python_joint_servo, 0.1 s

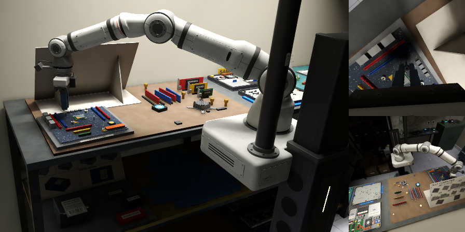R joints -48 66 46 0 68 -16, 560 546 925, 0 0 -100, 89 -45 0, 11. Torso joints 554. Base. Camera -696 832 1430, 78 -48 -39, -50 -86 6
arm.servo_j([-0.829, 1.156, 0.795, 0.000, 1.186, -0.273])
arm.gripper.move(0.011)
torso.move(0.554)
base.move(0.000, 0.000, 0.000)

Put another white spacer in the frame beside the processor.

arm.servo_j([-0.829, 1.159, 0.796, 0.000, 1.182, -0.273])
arm.gripper.move(0.008)
